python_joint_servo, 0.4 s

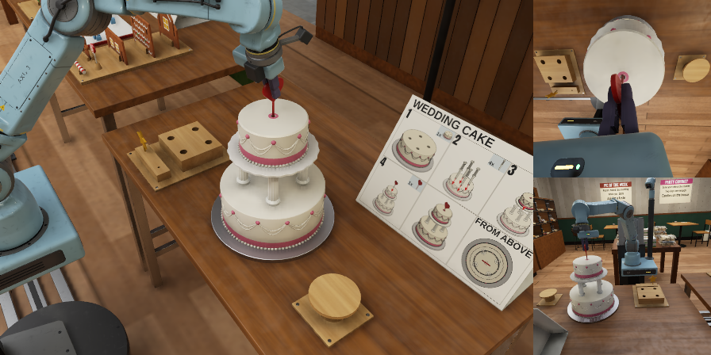R joints 7 38 -44 65 10 93 94, 611 -276 358, 26 5 -96, 17 -99 0, 4. Torso joints 452. Camera 114 -970 854, 43 63 -65, 82 -57 -1
arm.servo_j([0.129, 0.657, -0.766, 1.129, 0.176, 1.632, 1.647])
arm.gripper.move(0.004)
torso.move(0.452)

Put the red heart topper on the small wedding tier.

arm.servo_j([0.119, 0.662, -0.765, 1.170, 0.203, 1.581, 1.651])
arm.gripper.move(0.001)
